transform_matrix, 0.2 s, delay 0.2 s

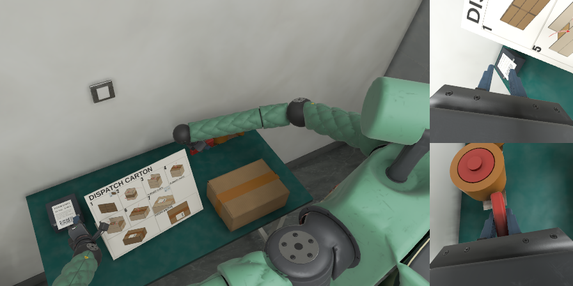R 829 -143 76, -2 -62 -78, -100 3 0, 22. L 750 516 189, 88 -20 -44, -46 -9 -88, 33. Base. Camera -5 591 1375, 48 -45 -75, -65 -76 5
right matrix: -0.020 -1.000 -0.016 0.829 -0.782 0.025 -0.622 -0.143 0.622 0.000 -0.783 0.076; gripper: 0.022
left matrix: -0.135 -0.459 0.878 0.750 -0.976 -0.092 -0.198 0.516 0.172 -0.884 -0.435 0.189; gripper: 0.033
base: 0.000 0.000 0.000

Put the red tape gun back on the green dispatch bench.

right matrix: -0.021 -1.000 -0.014 0.829 -0.774 0.025 -0.633 -0.150 0.633 -0.002 -0.774 0.028; gripper: 0.000
left matrix: -0.183 -0.372 0.910 0.805 -0.983 0.060 -0.173 0.553 0.010 -0.926 -0.377 0.120
